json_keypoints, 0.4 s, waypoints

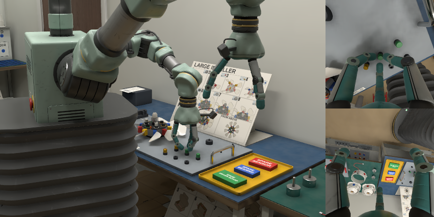R 389 -348 342, 0 0 -100, 0 100 0, 142, tips 0 -82 147, 71 41 147, -71 41 147. L 453 99 46, 0 0 -100, 19 -98 0, 20, tips 0 17 147, 16 -9 147, -16 -9 147. Base. Camera -135 -1200 584, 34 90 -27, 93 -36 0
{"right": {"points": [389.2, -348.3, 462.2, 389.1, -429.0, 341.9, 389.2, -266.9, 342.4], "thumb": [0.0, -81.8, 146.7], "index": [70.7, 40.8, 146.7], "middle": [-70.7, 40.8, 146.7]}, "left": {"points": [453.1, 99.2, 166.1, 456.7, 79.5, 46.1, 449.1, 118.4, 46.0], "thumb": [0.0, 17.4, 146.6], "index": [15.5, -9.0, 146.7], "middle": [-15.6, -9.1, 146.6]}, "base": [0.0, 0.0, 0.000]}

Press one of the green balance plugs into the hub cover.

{"right": {"points": [389.2, -348.3, 462.1, 389.1, -429.2, 342.0, 389.1, -267.1, 342.2]}, "left": {"points": [453.1, 98.9, 156.1, 454.7, 88.9, 36.1, 450.9, 108.5, 36.1], "thumb": [0.0, 14.4, 146.8], "index": [7.7, -4.4, 146.9], "middle": [-9.9, -5.7, 146.7]}}
